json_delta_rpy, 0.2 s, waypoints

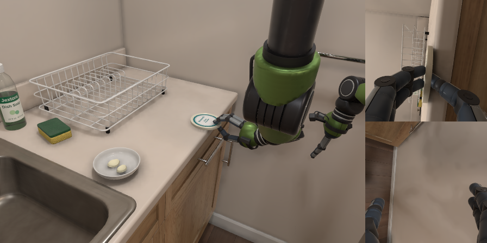R 388 -274 121, 60 -17 -78, 66 -43 61, 126, tips 0 -75 146, 12 74 147, -12 74 147. L 492 66 157, 81 58 0, 0 0 -100, 0, tips 0 7 145, 12 -8 147, -12 -9 146. Camera -201 451 623, 81 -29 -51, -31 -95 5

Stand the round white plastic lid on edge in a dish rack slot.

{"right": {"position": {"x": 0.0, "y": -0.1, "z": 0.0}, "thumb": {"thumb_x": 0.0, "thumb_y": 0.1, "thumb_z": 0.0}, "index": {"index_x": 0.0, "index_y": -0.1, "index_z": 0.0}, "middle": {"middle_x": 0.0, "middle_y": -0.1, "middle_z": 0.0}}, "left": {"position": {"x": 0.8, "y": 1.4, "z": -0.6}, "thumb": {"thumb_x": 0.0, "thumb_y": -12.1, "thumb_z": -5.6}, "index": {"index_x": 0.0, "index_y": 10.8, "index_z": -4.7}, "middle": {"middle_x": 0.0, "middle_y": 9.1, "middle_z": -3.6}}}
